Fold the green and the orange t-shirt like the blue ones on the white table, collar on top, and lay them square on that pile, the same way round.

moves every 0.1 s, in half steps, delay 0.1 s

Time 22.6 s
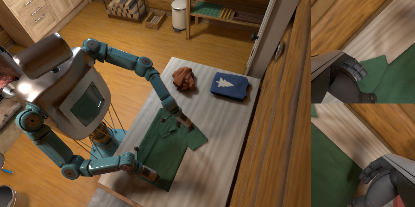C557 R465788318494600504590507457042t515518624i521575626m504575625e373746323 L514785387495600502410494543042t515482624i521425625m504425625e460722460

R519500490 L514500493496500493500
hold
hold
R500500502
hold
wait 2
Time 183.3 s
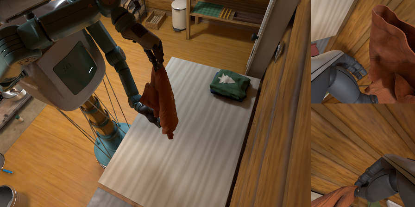C557 R490620364518597482569474433000t515538625i522551625m506552626e397588360 L480715371536421450454438564049t515485624i521421625m504421625e423702465

L508478492
L505488497
hold
hold
hold
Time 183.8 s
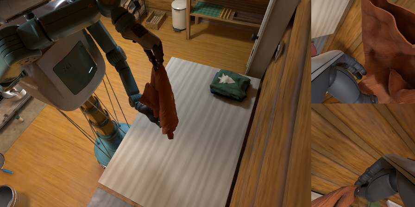C557 R490620364518597482569474433000t515538625i522551625m506552626e397588360 L482709368536421450454438564049t515485624i521421625m504421625e424701465

Lt500495500i500505500m500505500
hold
Li500505500m500505500
Lt500496500i500505500m500505500
Li500505500m500505500
Lt500497500i500505500m500505500
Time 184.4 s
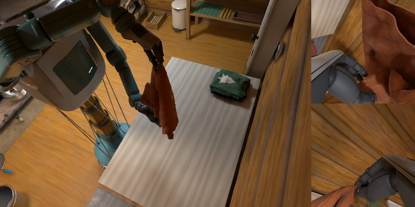C557 R490620364518597482569474433000t515538625i522551625m506552626e397588360 L482709368536421450454438564036t516479624i521428625m504428625e424701465

Lt499496500i500505500m500505500
Li500505500m500505500
Lt500496500i500505500m500505500
Lt500496500i500505500m500505500
Lt500496500i500505500m500505500
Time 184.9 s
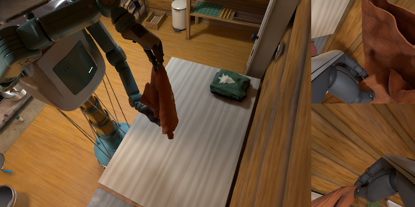C557 R490620364518597482569474433000t515538625i522551625m506552626e397588360 L482709368536421450454438564025t515475624i521435625m504435625e424701465

Lt500496500i500505500m500505500
Lt500495500i500505500m500505500
Lt500495500i500505500m500505500
Lt500495500i500505500m500506500
Lt500495500i500506500m500506500
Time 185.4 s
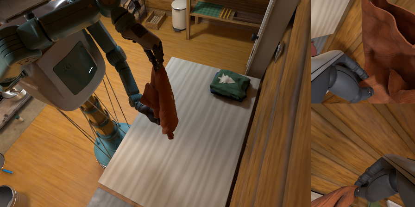C557 R490620364518597482569474433000t515538625i522551625m506552626e397588360 L482709368536421450454438564010t515468624i521443626m504443626e424701465

Lt500495500i500506500m500506500
Lt500495500i500506499m500506499
Lt500495500i500506498m500505499
Lt500494500
Lt500496499i500502499m500501499
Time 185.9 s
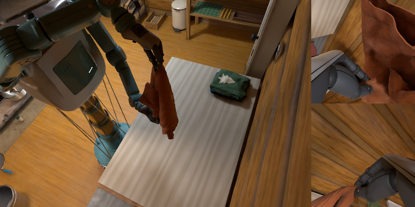C557 R490620364518597482569474433000t515538625i522551625m506552626e397588360 L482709368536421450454438564000t515464625i521449626m504452626e424701465

Lt501483494i499511496m500506497
Lt503470486i498520491m501510494
Lt505462480i496526487m501513493
hold
hold
Lt504461480i496525487m500513493
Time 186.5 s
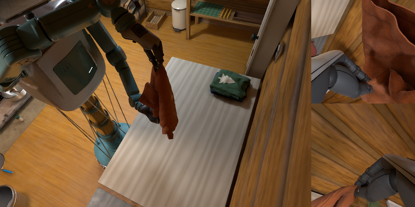C557 R490620364518597482569474433000t515538625i522551625m506552626e397588360 L482709368536421450454438564000t516463625i522451625m505453625e424701465

hold
Li496526486
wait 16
Le517494504
Le530488505
Le532484504
Le531484501
